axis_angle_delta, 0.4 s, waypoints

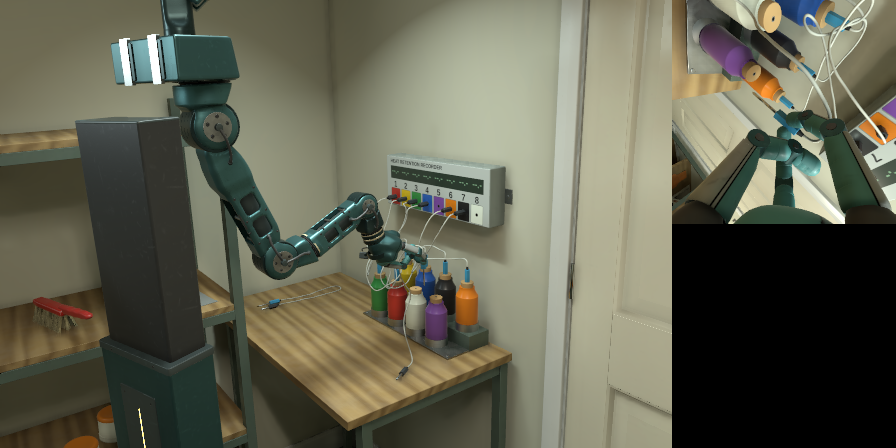R 567 -226 260, 74 -43 -51, 46 -22 86, 19, tips 0 29 106, 10 6 152, -11 6 152. Base. Camera -727 -948 755, 77 59 -25, 60 -80 -5

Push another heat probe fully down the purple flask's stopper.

position: 3.4 -1.0 -2.3; rotation: 0.81 -0.06 0.58 1.7; gripper: 1.5; thumb: 0.0 0.0 0.1; index: -1.8 -1.0 -1.2; middle: 1.9 -1.1 -1.2
base: 0.0 0.0 0.0
